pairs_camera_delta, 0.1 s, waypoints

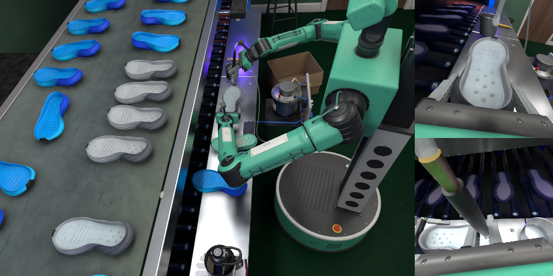R 123 -358 1616, -72 42 55, 0 -80 60, 15. L 116 -149 1629, 15 -48 87, 99 3 -15, 97. Base. Camera 1920, -11 -61 -78

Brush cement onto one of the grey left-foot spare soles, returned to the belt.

R: position x=+7 y=+19 z=+13 rotation rx=+0.1 ry=+0.0 rz=+0.0 grip=-15 | L: position x=+0 y=+0 z=+0 rotation rx=+0.2 ry=+0.3 rz=+0.0 grip=-6 | base forward=+0 left=+0 turn_left=+0.0
